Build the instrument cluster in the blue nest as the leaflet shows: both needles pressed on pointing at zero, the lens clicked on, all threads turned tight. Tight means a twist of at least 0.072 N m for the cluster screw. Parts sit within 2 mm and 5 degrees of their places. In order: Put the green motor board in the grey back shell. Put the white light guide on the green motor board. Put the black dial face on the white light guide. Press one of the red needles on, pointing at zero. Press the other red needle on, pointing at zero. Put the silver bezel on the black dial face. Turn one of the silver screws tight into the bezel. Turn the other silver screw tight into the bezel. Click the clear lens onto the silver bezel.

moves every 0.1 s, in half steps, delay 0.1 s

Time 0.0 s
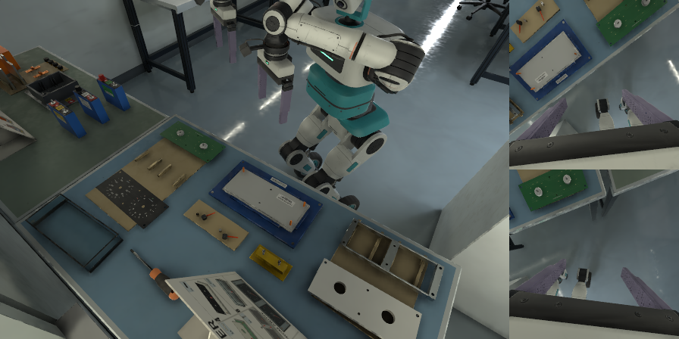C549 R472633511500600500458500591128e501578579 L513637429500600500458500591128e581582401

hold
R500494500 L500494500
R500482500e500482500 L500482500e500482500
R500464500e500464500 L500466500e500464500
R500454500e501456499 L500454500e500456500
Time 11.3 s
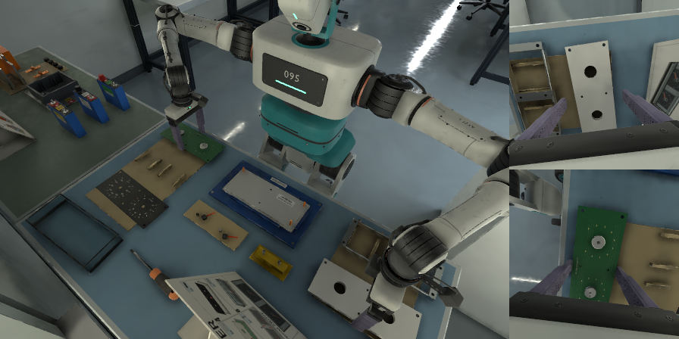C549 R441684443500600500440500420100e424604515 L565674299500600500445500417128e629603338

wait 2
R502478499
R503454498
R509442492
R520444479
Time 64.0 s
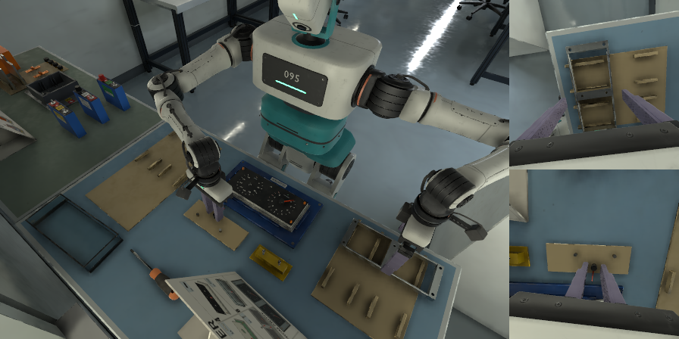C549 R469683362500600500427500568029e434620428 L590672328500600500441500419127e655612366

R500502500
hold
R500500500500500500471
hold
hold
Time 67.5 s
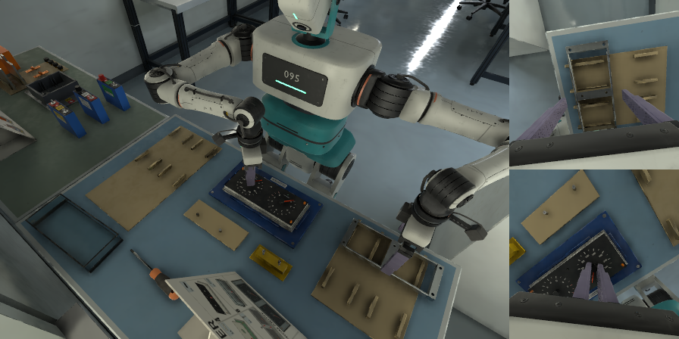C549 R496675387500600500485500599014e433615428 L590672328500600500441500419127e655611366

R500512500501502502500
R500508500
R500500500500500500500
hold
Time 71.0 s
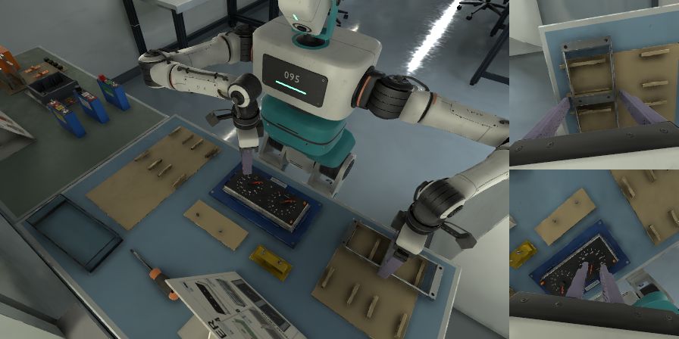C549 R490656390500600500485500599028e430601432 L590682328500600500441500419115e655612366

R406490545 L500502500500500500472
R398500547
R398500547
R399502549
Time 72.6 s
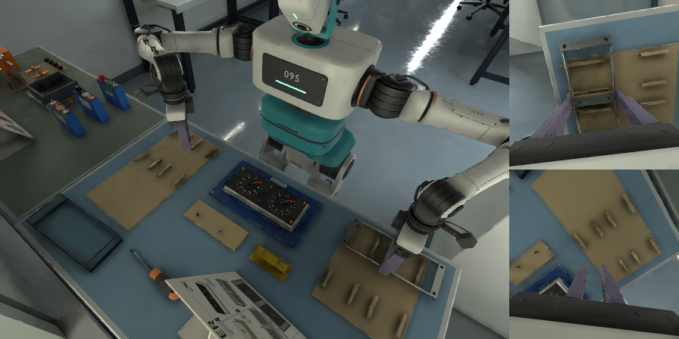C549 R445658411500600500485500599028e414606478 L590678328500600500441500419099e655611366

L485442509
L458456523
L432474538
L416488550
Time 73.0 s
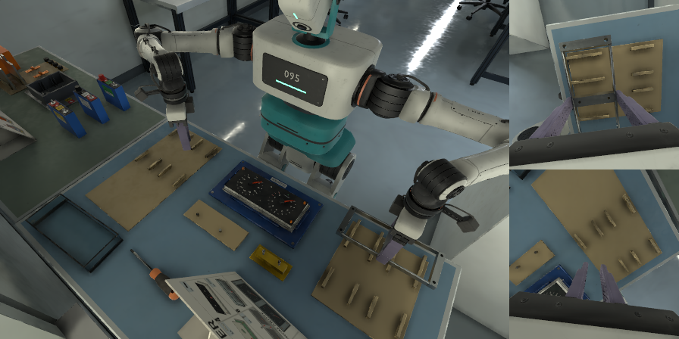C549 R445658411500600500485500599028e414606478 L581668333500600500441500419099e651609360

L407498555
L404500557
L404500557e415468425
L402500558e400460427
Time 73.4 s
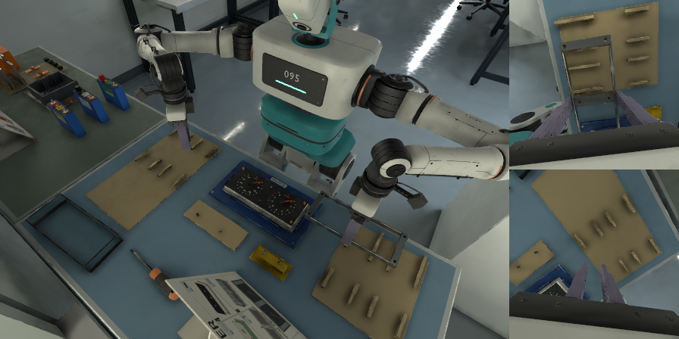C549 R445658411500600500485500599028e414606478 L563668344501600500441500419099e640605347

L401500557e390464433
L403500556
L402500558
L402500558
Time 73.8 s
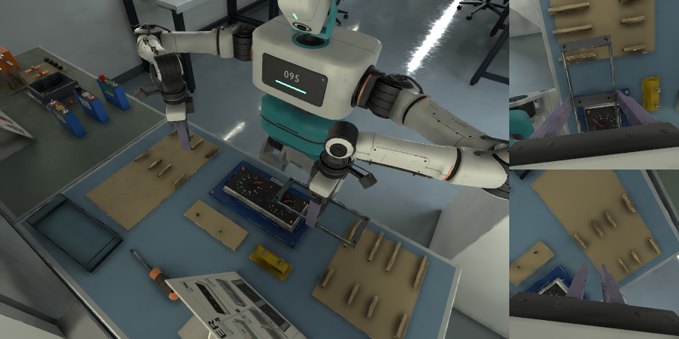C549 R445658411500600500485500599028e414606478 L542668357501600500441500419099e615597332

L401500557
L401500557e369482495
L403502556e374480508
L415504549e393490515
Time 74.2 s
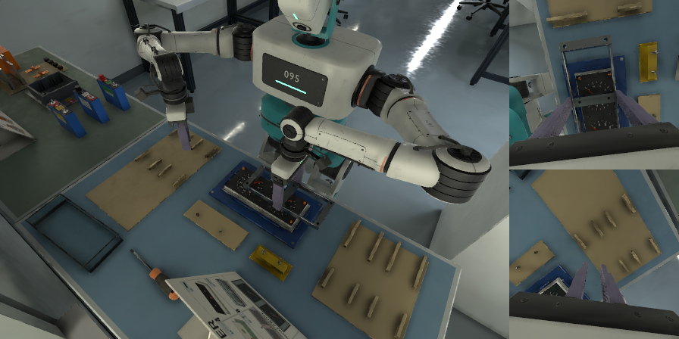C549 R445658411500600500485500599028e414606478 L518668372501600500441501419099e577592328

L429508540e416502515
L456518524
L480524510
L493518500
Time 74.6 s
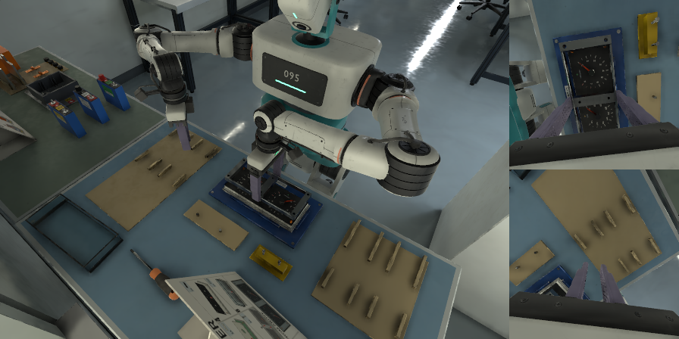C549 R445658411500600500485500599028e414606478 L508672378500600500441500419099e565593331

hold
hold
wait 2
L500502500
L498506501
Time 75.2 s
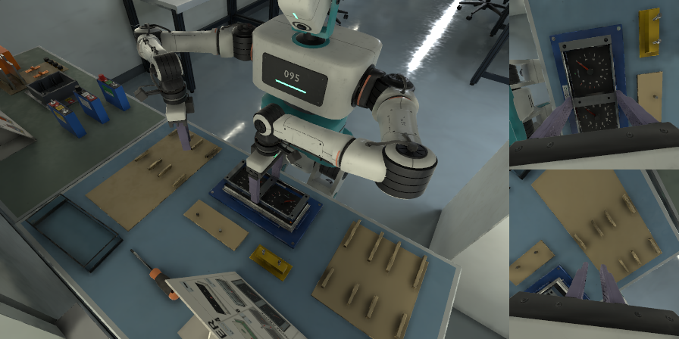C549 R445658411500600500485500599028e414606478 L507673378500600500441500419099e565594330

L498510501
L500510500
L500510500
L500510500
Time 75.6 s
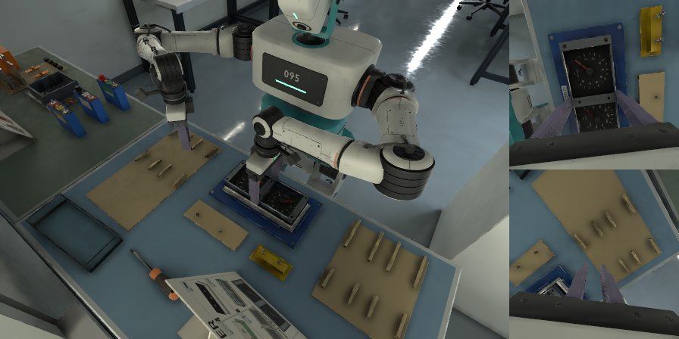C549 R445658411500600500485500599028e414606478 L507675378500600500441500419099e564595330

L500508500
L500508500
L500510500
L500510500
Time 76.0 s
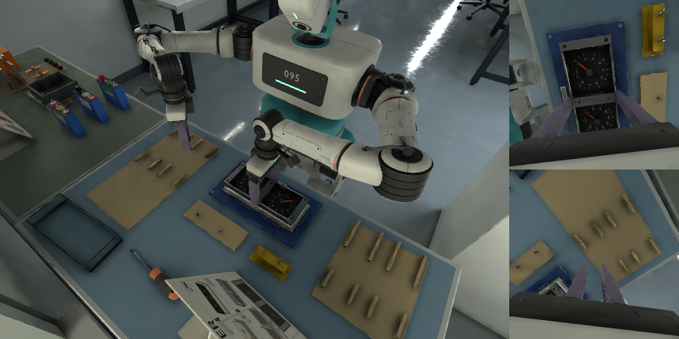C549 R445658411500600500485500599028e414606478 L507677378500600500441500419099e564596330

hold
hold
L500502500500502500516
hold
hold
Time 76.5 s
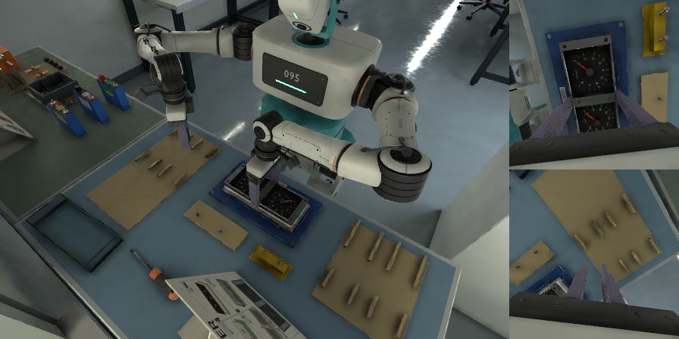C549 R445658411500600500485500599028e414606478 L507677378500600500441500420099e564597330

hold
hold
hold
hold
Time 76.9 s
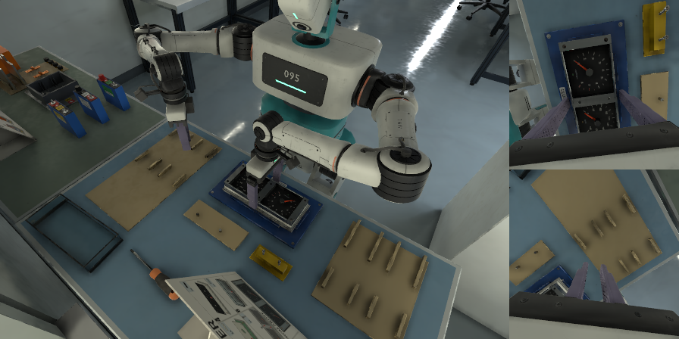C549 R445658411500600500485500599028e414606478 L507678378500600500440500420115e564597330

hold
L500478500500498500500
L502456492500492500460
L505450465500474500460
L509456434499454498460
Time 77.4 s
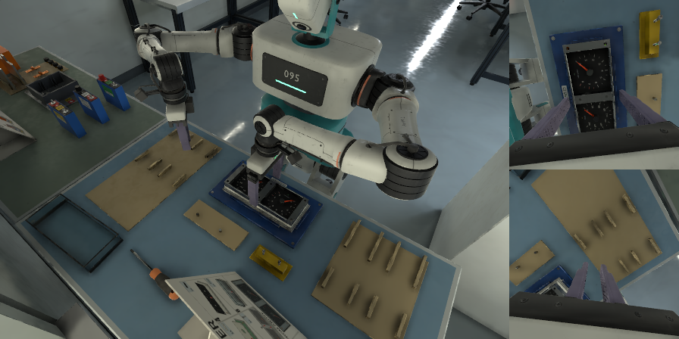C549 R445658411500600500485500599028e414606478 L508670375500600500448500414115e567593330

L513474408500436500500
L514490394500424500500
L515500389499420498460e557498494
L517500388497420499460
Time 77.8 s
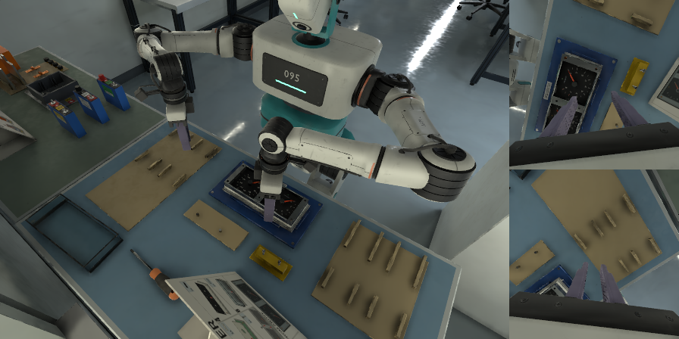C549 R445658411500600500485500599028e414606478 L511667352500600501501501400075e581592328

L517500388497420499460
L515502389497422499460
L513512404498432501460
L511524426498446501472
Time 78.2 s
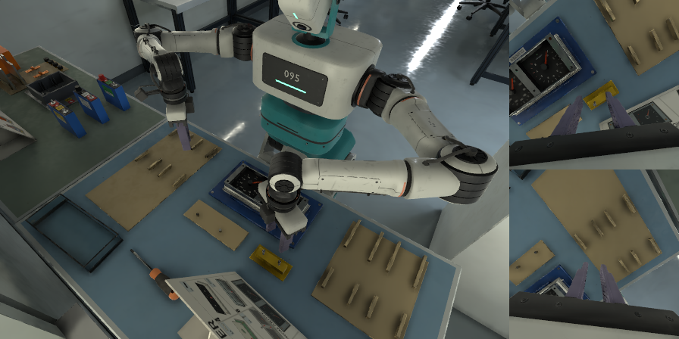C549 R445658411500600500485500599028e414606478 L514668328500600500557500418035e589594327

L507530456497468499500
L501530483
L498518497498498501500
L500506500500500500500
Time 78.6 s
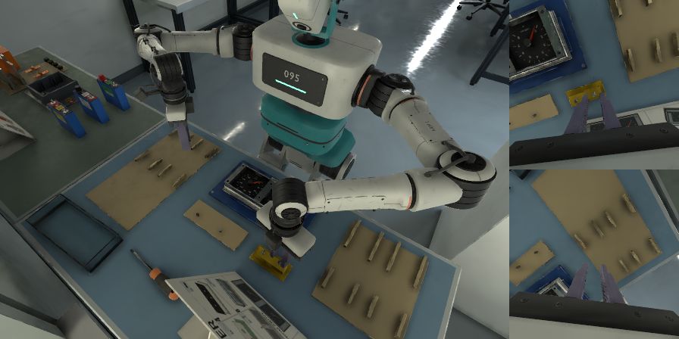C549 R445658411500600500485500599028e414606478 L515673323500600500569500427025e589597327

hold
hold
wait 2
L501510502
L501522502
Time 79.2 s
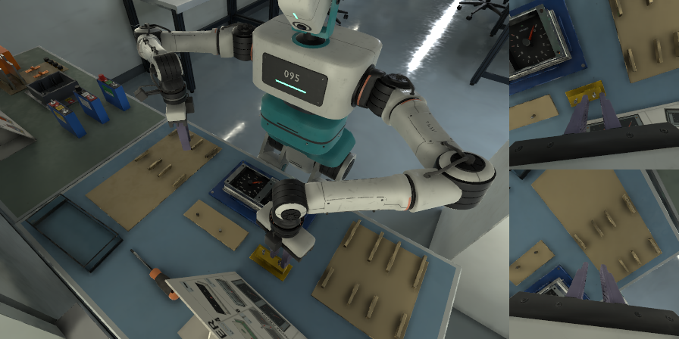C549 R445658411500600500485500599028e414606478 L515674323500600500568500427025e589597327

L501524502
L500518500
hold
L500502500
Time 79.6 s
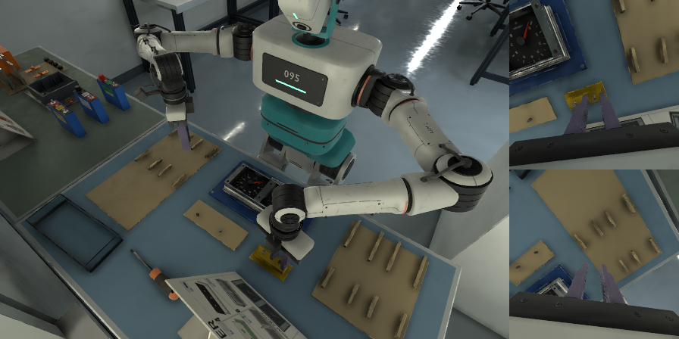C549 R445658411500600500485500599028e414606478 L515678323501600500568499427025e589599326

L500500500501500502474
hold
hold
hold
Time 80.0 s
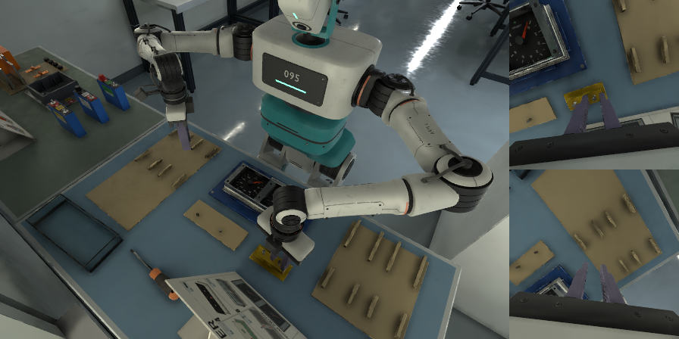C549 R445658411500600500485500599028e414606478 L515678323500600500568500427025e589599326

hold
hold
hold
hold
L500482500e501486502
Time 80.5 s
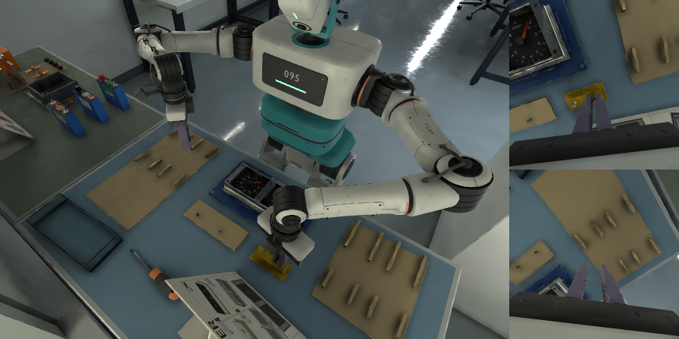C549 R445658411500600500485500599028e414606478 L515678323500600500568500427007e589599326

L500462500e499478503
L498452501e502478503
L499450503500498500500
L497452511499492498500
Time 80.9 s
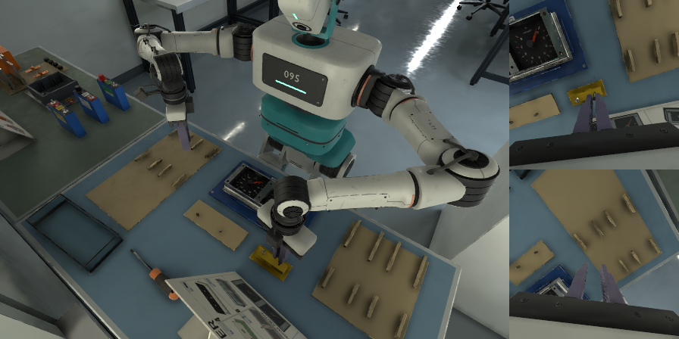C549 R445658411500600500485500599028e414606478 L515668323500600500569500427007e590594327

L494458525499480498500
L485472553500458500500
L478486581500434500500
L473494600500420500500
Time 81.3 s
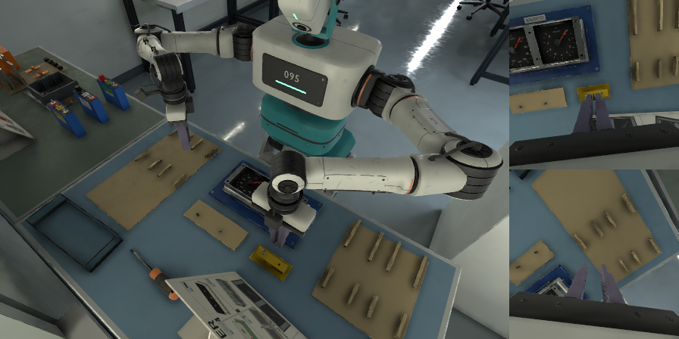C549 R445658411500600500485500599028e414606478 L513662332500600499584500446007e588591328

L471498608500412500500e456472508
L472500610501410502500e444470512
L471502608503410501500e439472515
L475502599503418501500
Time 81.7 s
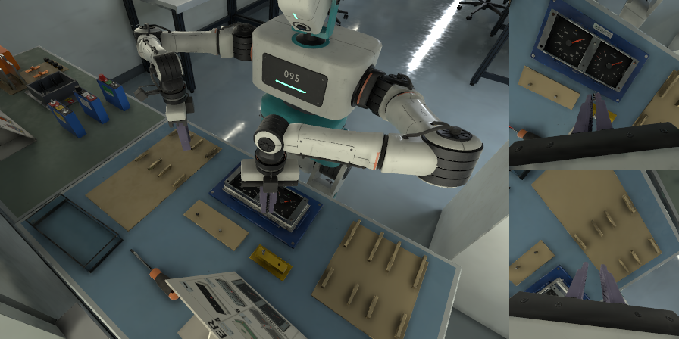C549 R445658411500600500485500599028e414606478 L506662359500600499598500518007e574583331

L479502582502432499500
L485508553501454502500
L492518530501476502500
L497514511503490501500
